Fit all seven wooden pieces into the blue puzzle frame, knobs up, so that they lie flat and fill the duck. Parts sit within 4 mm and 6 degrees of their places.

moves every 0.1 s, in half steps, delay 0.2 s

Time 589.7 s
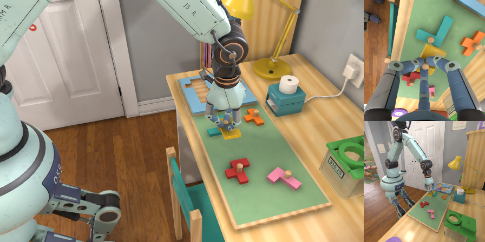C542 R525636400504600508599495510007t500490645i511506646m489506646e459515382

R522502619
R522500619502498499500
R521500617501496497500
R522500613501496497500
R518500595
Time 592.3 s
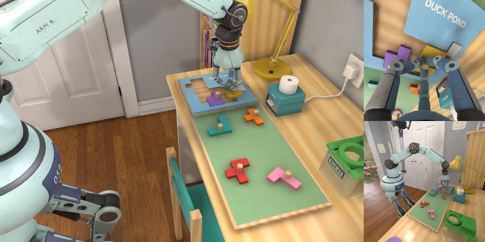C542 R534645453505600502599495515007t500490646i510507646m489506646e466539411

R501506502m521491487
hold
R500502500
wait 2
Rt500506497i488495494m511495494
R500500500t500499500i499500500m501500500
Rt500498500i502501500m498501500
R500498500t500496500i503502500m497502500
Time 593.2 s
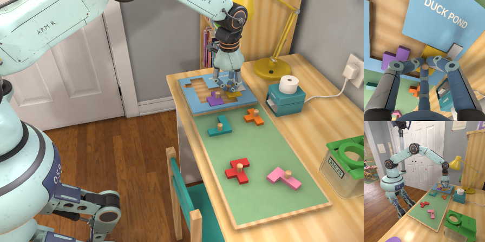C542 R534646453505600502599495515008t500490646i511507646m488507646e467541412

R500490500t500490500i508504499m493504499
R500480500t500490501i508504500m492505500
R500470500i505503500m496503500
R504464494i502501500
R516470473
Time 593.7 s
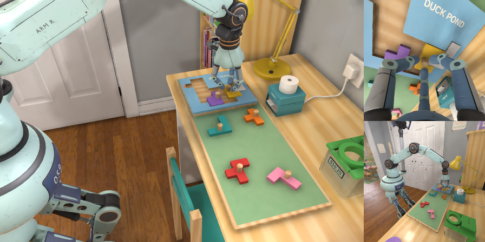C542 R534643453505600502599495515027t500479646i518511646m481511646e466539411

R531482447499498503500
R542492426498496505500
R549500416498496505500
R553510412499496504500
R549518416499496503500
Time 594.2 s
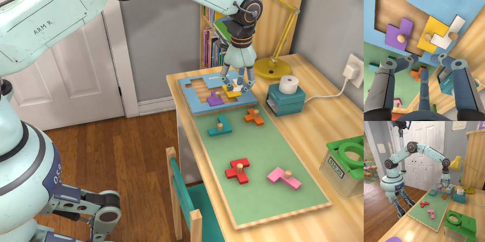C542 R542638440503600501598497517029t500478647i519511646m481512646e468538406

R538522432497496503500
R527520455
R514512478
hold
hold
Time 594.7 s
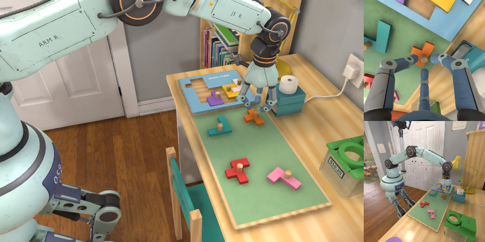C542 R552643422500600500598500520029t500478647i519511646m481512646e475547397

hold
hold
hold
R500512500t500505500i497498501m503498501
R500524500
R500528500t500506500i496497500m504497500
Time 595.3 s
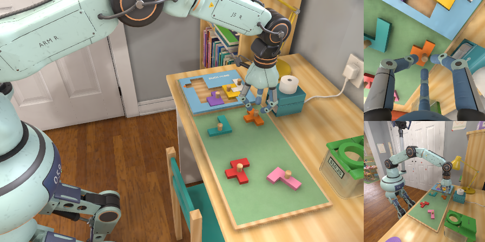C542 R552643422500600500598500520029t500478647i519511646m481512646e475547397

R500522500t500505500i495497500m505497500
R500514500t500505500i495497500m505497500
Rt500505500i495497500m505497500
Rt500506500i495497500m505497500
R500500500t500502499i497498499m503498499
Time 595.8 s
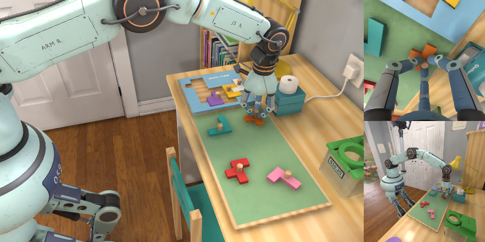C542 R552648422500600500598500520014t500487647i513508647m487508647e476551397

Rt500507496i490494494m510494494
Rt500512492i483490488m517490488
R500498500t500516490i479489485m521488485
R500488500t500515491i480490486m520489486
R500476500t500514492i480490487
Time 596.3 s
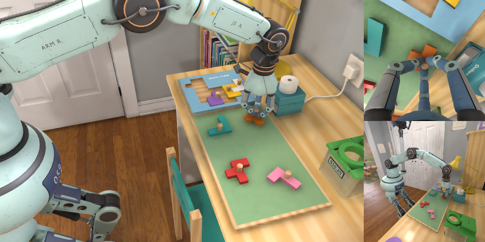C542 R552648422500600500598500520008t500490646i511505646m489506646e476551397

R498462501
R498454501
R497456503500492500500
R491468505500480500500
R484482510500464500500
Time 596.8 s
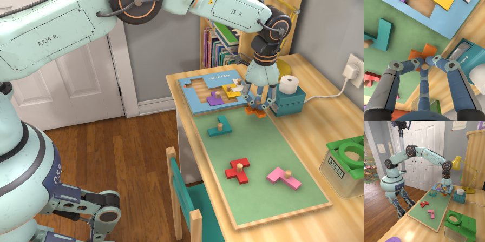C542 R552639423500600500598500521007t500490645i511506646m489506646e475546397

R475494515500448500500
R467500520500430500500
R462500524500416500500
R457500528500404500500
R453500529498396501500
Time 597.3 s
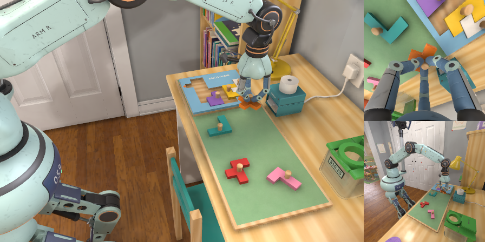C542 R546636426501600500577499564007t500490645i511506646m489506646e471539398

R453500529500394500500
R453500531500392500500
R453500529500394500500
R451500529501394502500
R453500529501394502500
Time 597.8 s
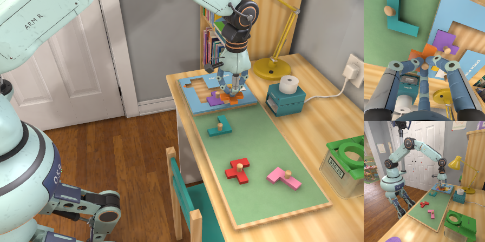C542 R533636434500600501489499599007t500490645i511506646m489506646e465530401

R453500531500392500500
R453498531500394500500
R453500529501398502500
R460500524501410502500
R467500522500424500500
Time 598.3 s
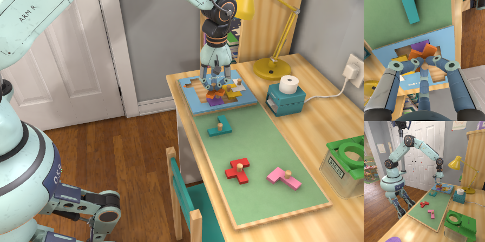C542 R519636442499600501410499544007t500490645i511506646m489506646e460524404

R474502517500442500500
R480504511500458500500
R491512505500476500500
R497520503500490500500
R498522501t500513493i480491487m521490487
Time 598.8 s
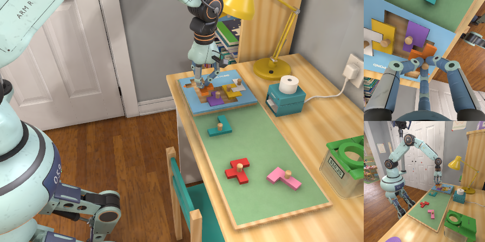C542 R512637447499600500401499488007t500490645i511506646m489506646e456521407

R498520501
R500512500
hold
hold
hold
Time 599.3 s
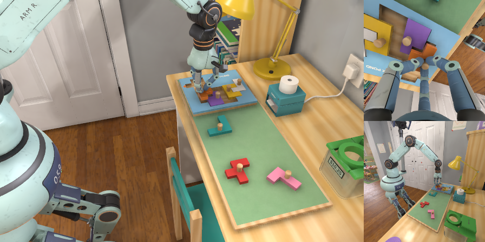C542 R512642447498600500401498485007t500490646i511506646m489506646e458523408

R500502500501500502500
R500506500
R502510499501502502500
R502510499
R500510500
R500510500
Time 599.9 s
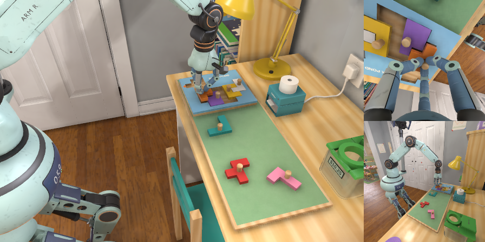C542 R512643447497600500401497486007t500490646i511506646m489506646e458524408

R500510500
R499508498
R499508496
R499508498
R500506500
